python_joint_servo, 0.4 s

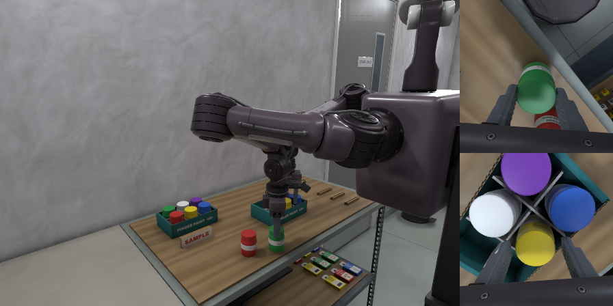R joints 102 5 -115 87 -66 13 34, 465 21 84, 0 0 -100, -66 -75 0, 62. L joints 109 54 -125 134 -68 -5 34, 328 202 84, 0 0 -100, -75 66 -1, 47. Torso joints 803. Base. Camera -253 769 553, 80 -54 -26, -57 -82 -2
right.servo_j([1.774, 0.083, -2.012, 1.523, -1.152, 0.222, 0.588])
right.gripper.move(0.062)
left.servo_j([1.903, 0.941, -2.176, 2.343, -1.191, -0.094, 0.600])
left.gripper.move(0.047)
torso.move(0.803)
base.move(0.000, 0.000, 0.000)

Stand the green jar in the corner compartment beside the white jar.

right.servo_j([1.894, 0.231, -1.993, 1.640, -1.199, 0.291, 0.544])
left.servo_j([2.034, 0.814, -2.048, 2.240, -1.272, 0.158, 0.650])
left.gripper.move(0.040)
torso.move(0.804)
